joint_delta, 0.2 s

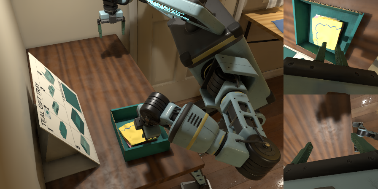R joints 144 52 -87 105 105 -103 -49, 500 -269 162, 0 0 -100, -97 -25 0, 109. L joints 138 92 -87 125 114 -84 49, 393 359 103, 10 -40 -91, -22 88 -41, 25. Torso joints 263. Base. Camera 473 998 823, -8 -76 -65, -100 9 2

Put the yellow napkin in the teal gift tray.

L516463525499487440550508 B500500500
